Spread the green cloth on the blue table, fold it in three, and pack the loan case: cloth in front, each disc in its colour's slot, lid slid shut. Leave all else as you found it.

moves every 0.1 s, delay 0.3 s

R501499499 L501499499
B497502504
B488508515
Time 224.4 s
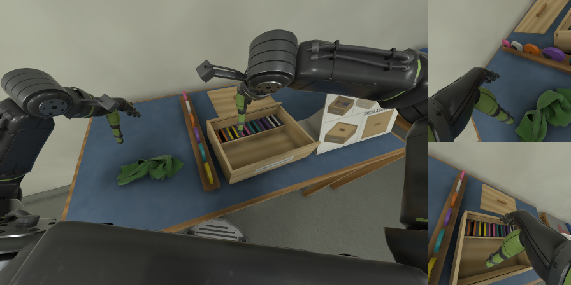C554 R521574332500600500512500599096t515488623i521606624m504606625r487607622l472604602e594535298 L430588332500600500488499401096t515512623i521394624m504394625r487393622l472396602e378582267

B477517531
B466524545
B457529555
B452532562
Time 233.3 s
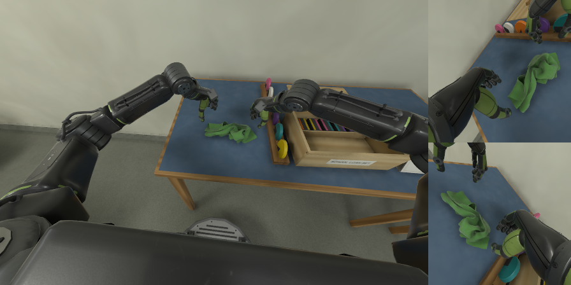C554 R545605355499600503477497597035t515523624i521571625m504575625r488573622l472575609e613557284 L495605366501600499451499413065t515494625i521414625m504413625r488414621l472415609e415575311

R498506500500513500500t500504499i500497499m500499500 L503506504499489501500t500496500i500505500m500505500r500505500
R498506500500512500500t500499500i500499500m500497500r500498500l500498500 L502506504499489501500t500491500i500505500r500505500l500504500
R499506500500512499500r500499500 L503506503499489500500t500497500i500505500m500505500r500505500l500504500
R499506500499512499500m500501500r500499500 L503506503499489500500t500496500i500505500m500505500r500505500l500504500
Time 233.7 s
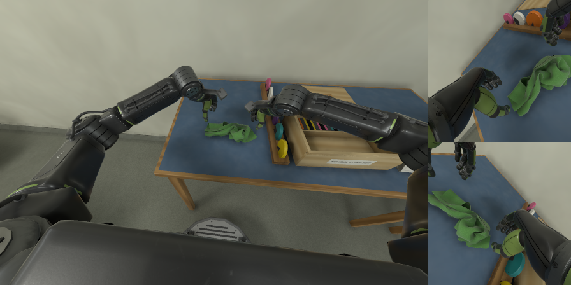C554 R545608355500600502496498600031t515525624i521570625m504572625r488572622l472574609e610559286 L496608368500600497466497406050t515486625i521421625m504420625r488420622l472420609e420577313

R499507500499512500500m500499500 L503506503499490501500t500496500i500505500m500505500r500505500l500504500
R499509500500511500500 L502508504499491501500i500504500m500504500r500504500l500503500
R499513499500508500500m500499500 L502512502499493500500m500501500
R499517499500504500500e495506503 L500517501500496500500t501486497i500508498m500504499
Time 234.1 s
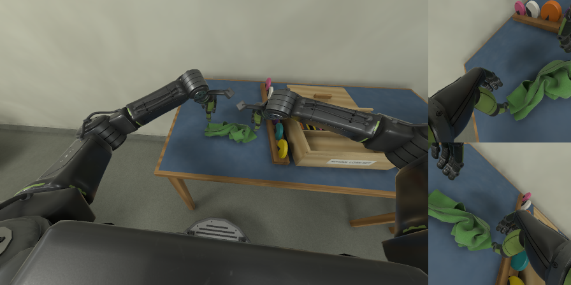C554 R544611355500600501512499599031t515524624i521570625m504571625r488571622l472572609e607562289 L497610369500600496480496402040t515481625i521426625m504426625r488426622l472424609e425578314

R499519499500502500500 L500519500500498500500t500494499i500503500m500502500
R499519499 L500520499t499501500i500499500m500501500
R500516499 L500515499
R500510499 L500510499m500499500
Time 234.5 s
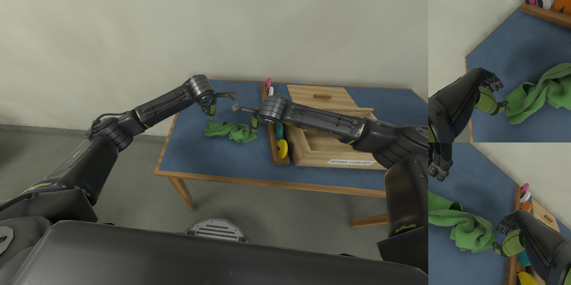C554 R544618355500600501522499598030t515524624i521570625m504570625r488570622l472572609e604564291 L498617370500600495488495401025t516472623i521433624m504430625r488429622l472427609e427581313

R500504499 L500504499
Lt500501500
hold
hold
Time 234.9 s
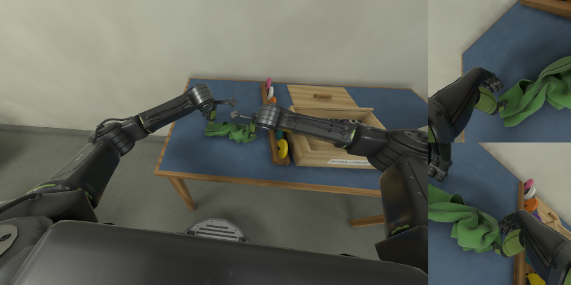C554 R544624355500600501523499597030t515524624i521570625m504570625r488570622l472572609e604567290 L498623370500600494489494401031t515476624i521430625m504430625r488429622l472427609e427584312

hold
hold
L499499500
hold
hold
L499498499
Le499496501
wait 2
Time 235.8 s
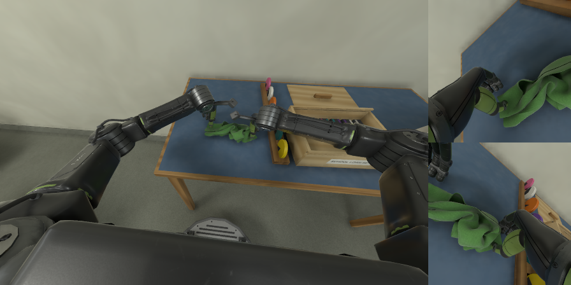C554 R544624355500600501523499597030t515524624i521570625m504570625r488570622l472572609e604567290 L498623370500600494489495401032t515477624i521430625m504430625r488429622l472427609e427583312

hold
hold
R499501499 L500501499
R499503499 L500503499
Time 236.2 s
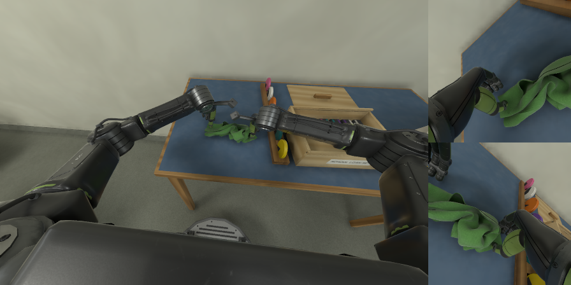C554 R544624355500600501523499597030t515524624i521570625m504570625r488570622l472572609e604567290 L498623370500600495489495401032t515477624i521430625m504430625r488429622l472427609e427583312

R500503499 L500504499
R500503499 L500503499
R500504499 L500503499
L499503499
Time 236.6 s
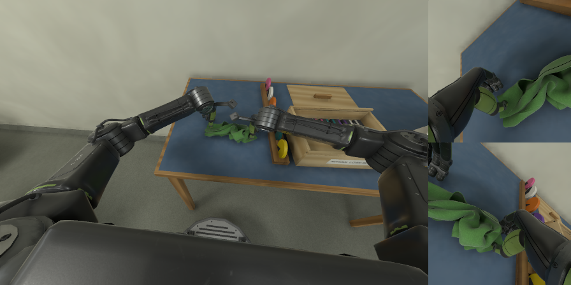C554 R544626355500600501523499597031t515524624i521570625m504570625r488570622l472572609e604568290 L498625370500600494489494401032t515477624i521430625m504430625r488429622l472427609e427583312

L499502499
Rt500499501
hold
hold
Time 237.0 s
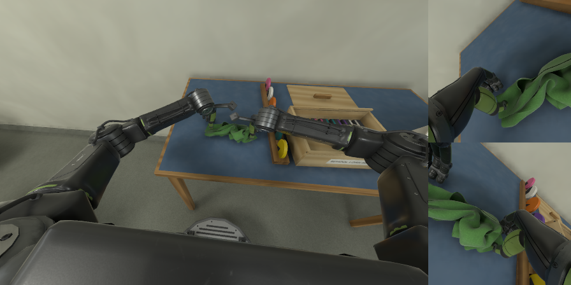C554 R544626356500600501523499597031t515524624i521570625m504570625r488570622l472572609e604568291 L498626370500600495489495401032t515477624i521430625m504430625r488429622l472427609e427584312

L500500500
L500502499
L500504499
L500504499
L500504499
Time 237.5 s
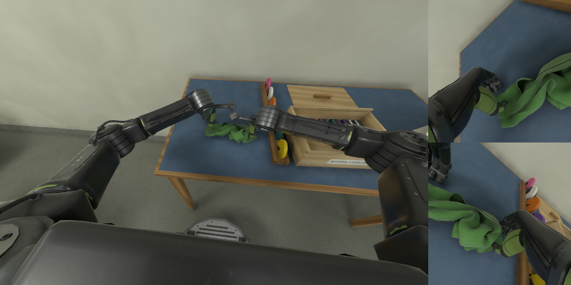C554 R544626356500600501523499597031t515524624i521570625m504570625r488570622l472572609e604568291 L498627370500600495489495401032t515477624i521430625m504430625r488429622l472427609e427584312

hold
Rt501499500
L499504499t501500501
Lt502499501
Rt501499501
L499505499
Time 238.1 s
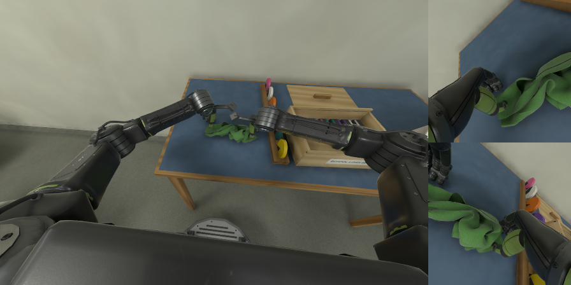C554 R544626356500600501523499597031t515524624i521570625m504570625r488570622l472572609e604568291 L498627371500600494489494401032t514477625i521430625m504430625r488429622l472427609e427585312

hold
R501504499499500500500 L500505499499500501500
R501504500498500500500t500504499i500498500m500499500r500494500l500494500 L500504500t501496499r500506500l500506500
Rt501511497i500494499m500497499 L499504500499500500500t501490498i500503500m500502500
R500504501t501519495i500491498m500496499 L499504501t501495499i500504500m500505500r500504500
R500504501t501517495i500491498m500496499r500498500 L499504502t501501500
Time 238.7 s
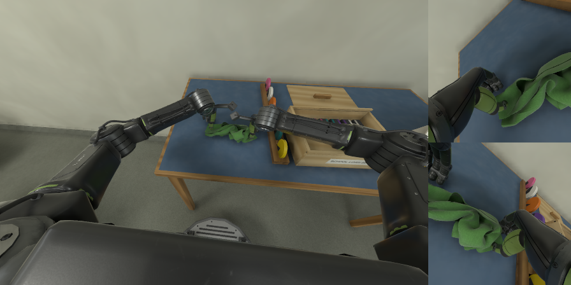C554 R544626356500600499523501597029t515525624i521569625m504569625r488567622l472569609e604568291 L498627371499600493488493401031t514477624i521430625m504430625r488432622l472430609e428584313

R500504500t501511497i500492498m500497499r500498500l501498500 L499504501i500504500m500504500r500502500l500502500
R500503500m500497500r500498500l500498500 L499504501t501501500i500499500m500499500r500503500l500504500
R500503500t500503500i500496499m500497500r500497500l500497500 L500504501t501495500i500501500m499500500r500503500
R500503500 L500503502t501488498i500503499m500501499r500502500
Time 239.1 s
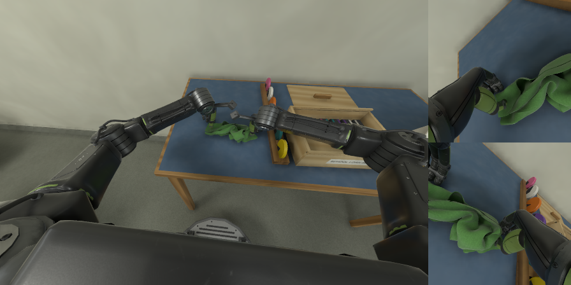C554 R545626357500600500523500597005t516543620i521561623m504565624r488564622l472566609e603568291 L498627372499600493488493401025t515475624i521435625m504435625r488435622l472433609e428584312

R500504501t500503499i500497500m500497500r500498500l500498500 L499503502t502485497i500505499m500503499
R500504501t500504499i500497500r500498500l500498500 L499504503t502482495i500507498m500504499r500502500l501501500
R500504501i500497500r500498500l500498500 L500503503t501489497l500502500
R500505502t501506498m500498500r500498500l500498500 L500503503t501490497i500505498m500503499r500502500
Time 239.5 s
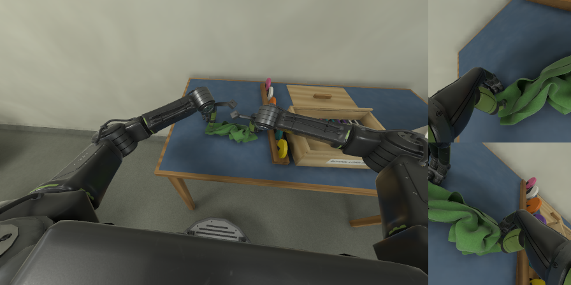C554 R545626358500600500523500597000t516544620i521557623m504561623r488561622l472563609e603569292 L498627373499600492488492401014t515466622i521438624m504436624r488438622l472436609e429584313

R501505502i499498500r500498500l500498500 L500503502t501493498i500505499m500503500r500502500l500502500
R501504501t501507498i499498500 L499503502t501493498
R501504501m500499501l501498500 L499504502r500502500
Rt501508497i500497499m500499500r500499500 Lt501493498i499505499m500502500r500502500l500502500
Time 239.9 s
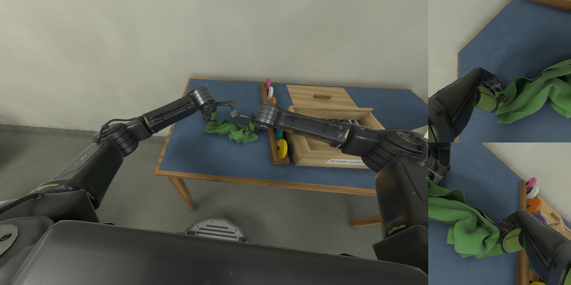C554 R545626360499600500522500597000t515543621i521555623m504559623r488558622l472560609e603569292 L498627374499600493488493401004t515460621i521441623m504440624r488441622l472439609e430584313

Rm500499500r500498500 Lt501492498i499505499m500502500r500502500
Rt502509497m500499500l500499500 Li499506499m500503500r500502500l500502500
Lt502491497l500502500
Lt502490497i500507498m501503499r500502500l500502500
Ri500496499m500499500 Lm501504499l500502500
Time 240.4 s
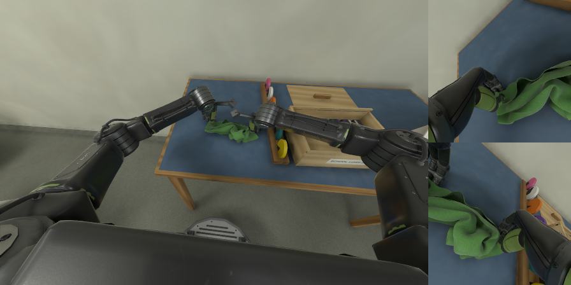C554 R545626360500600500523500597000t515544621i521555623m504558623r488556622l473558609e602569292 L499627375500600493488493401003t515460622i520443624m504442624r488444622l472442609e430584313

hold
Rl500499500 Lt502489497i500507498m500504499r500501500l500501500
Rr500499500 Lr500501500
Rt501509497m500499500 L499505499t502489496l500501500
R499503499 L499504499t502488496i499508497m500505498r500502500l500502500
R498501500i499495499 L500501499
R498497500m500498500 L500498499
R498490500t502509496 L501490498i500509497
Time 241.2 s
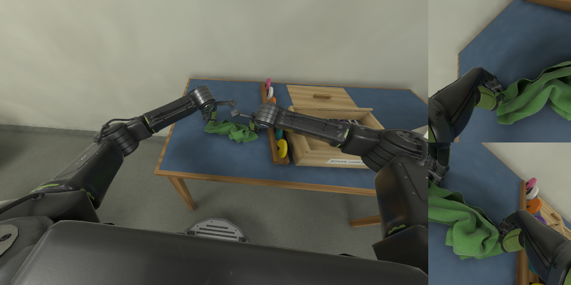C554 R545626360500600500523500597000t515544621i521556623m504558624r488555622l472557609e602569292 L499627375499600493488493401002t515459622i521443625m504443625r488446622l472444609e430584313

R497481500t502510496i500493498m500497499r500499500l500499500 L501481498
R497471500501498499500 L500472499502500500500t502489496
R496465502502496498500t502510496 L498466500503501500500m500504499r500501500
R496461507504494497500r500499500l500499500 L494460503505503500500l501501500
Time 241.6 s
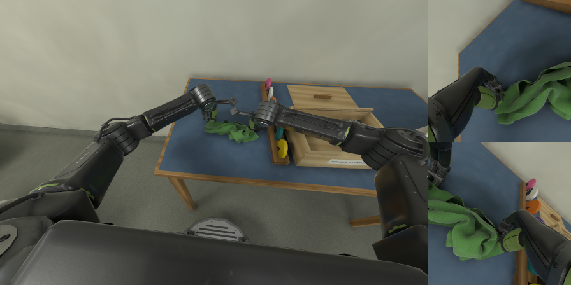C554 R544622359500600499523501597000t515544622i521556624m504557624r488555622l472557609e602567292 L499623374499600493489493401000t515458622i521444624m504444624r488447622l472445609e430582313

R494458511506491497500e498479505 L491458507507504501500t502488495i499508497m500505498
R493456514508487495500e499476504 L487455510510505501500
R492455516509484494500 L484454512512506500500e482480501
R492455517510484494500 L483455512513506500500i499509497
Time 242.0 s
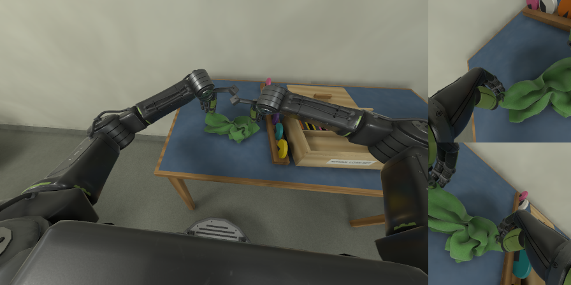C554 R542604364504600506511493599000t515544622i521556624m504557624r488554622l472556609e602559293 L496605377498600502484502401000t515458622i522444624m504444625r488448622l473446609e427576315

R492456518511483494500 L483456512513506500500
R492460519511483494500 L483459512513507500500
R492463519511483494500 L484462513514507501500r500501500
R491467518510483494500 L484467513514506501500
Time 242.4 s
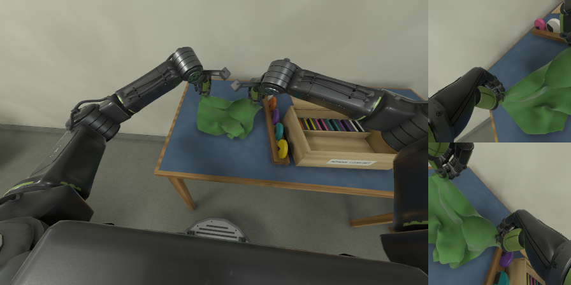C554 R539585372510597523485478596000t515544622i521556624m504557624r488553622l472555609e602550294 L489586383499598521475520405000t515459622i521444625m504444625r488448622l473446609e420568315

R491469519511483494500 L484469513514506500500
R491470519511482494500 L484470513514507500500
R491472519511483494500 L485471512513507500500
R492475517510485495500e495491502 L486475511512506500500e487494494
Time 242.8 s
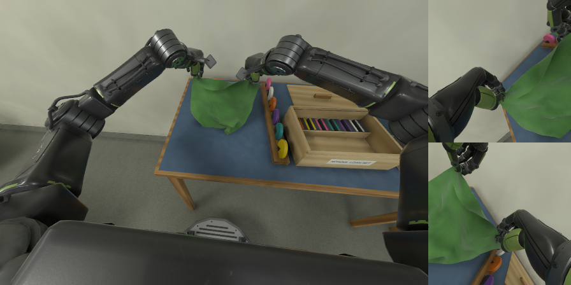C554 R536570382511591541458467585000t514544622i521556624m504557624r488553622l472555609e601546295 L482571390502591540466539414000t515459622i521444625m504444625r488449622l473446609e412565313

R494479514508487496500 L488479509510505500500e489494495
R496485509506491497500 L492485506507503500500
R498490505504494498500 L496490503505502500500
L498495501
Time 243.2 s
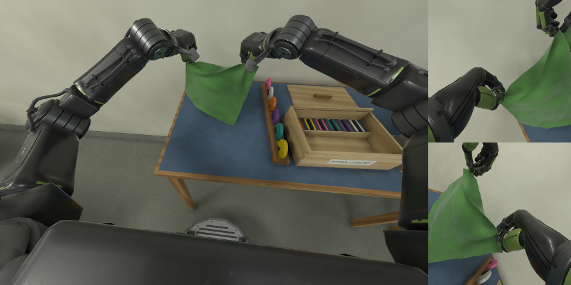C554 R533561389508584553440461570000t514544622i521556624m504557624r488553622l472555609e599542296 L477562395505584553459550424000t515459622i521444625m504444625r488449622l473446609e407562310

R500498499
Rt503510496
hold
R501499499
